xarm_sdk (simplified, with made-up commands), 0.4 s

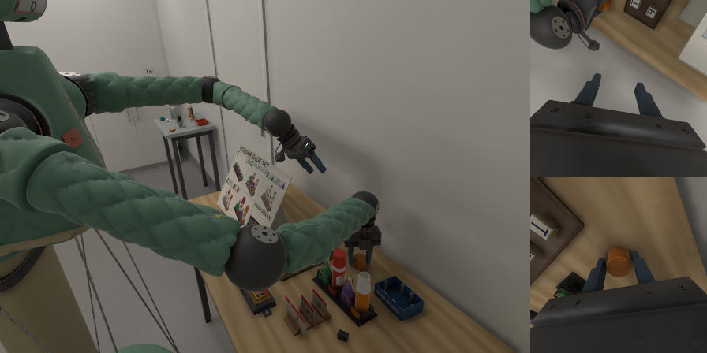R 920 -130 27, 0 0 -100, 98 -18 0, 45. L 834 54 288, 57 -14 -81, -32 87 -37, 60. Base. Camera 500 -892 756, 15 89 -44, 98 -20 -7
right.set_servo_cartesian([920.1, -130.1, 26.8, -179.9, 0.2, 79.6])
right.set_gripper_position(347)
left.set_servo_cartesian([834.2, 53.7, 288.1, -155.3, 26.7, -147.9])
left.set_gripper_position(467)
base.move(0.0, 0.0, 0.0)

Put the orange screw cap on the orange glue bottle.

right.set_servo_cartesian([920.5, -130.6, 36.8, -179.9, 0.2, 79.8])
right.set_gripper_position(267)
left.set_servo_cartesian([834.4, 53.7, 287.8, -155.3, 26.6, -147.9])
